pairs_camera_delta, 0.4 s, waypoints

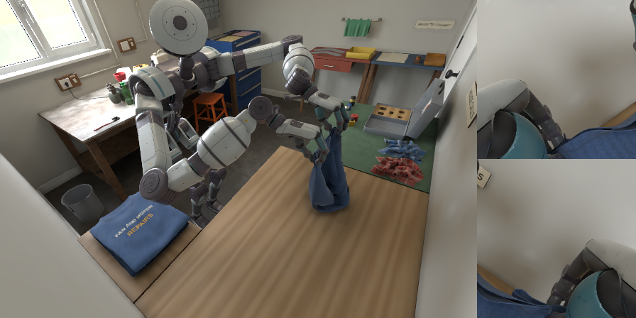R 267 -4 780, 44 82 38, 73 -7 -68, 2, tips 22 49 151, 30 71 153, 6 71 153. L 389 -116 903, 38 86 33, -63 -2 77, 5, tips 22 -48 151, 30 -72 153, 6 -74 154. Base. Camera 797, -8 -77 -63

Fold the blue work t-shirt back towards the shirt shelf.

R: position x=-20 y=+20 z=+39 rotation rx=-1.3 ry=+1.2 rz=-1.3 grip=-2 thumb thumb_x=+1 thumb_y=+7 thumb_z=-2 index index_x=+0 index_y=-6 index_z=-2 middle middle_x=+0 middle_y=-1 middle_z=+0 | L: position x=-21 y=+19 z=+39 rotation rx=-1.8 ry=+1.4 rz=-1.5 grip=-4 thumb thumb_x=+1 thumb_y=-8 thumb_z=-3 index index_x=+0 index_y=+5 index_z=-2 middle middle_x=+0 middle_y=+3 middle_z=-1 | base forward=+0 left=+0 turn_left=+0.0
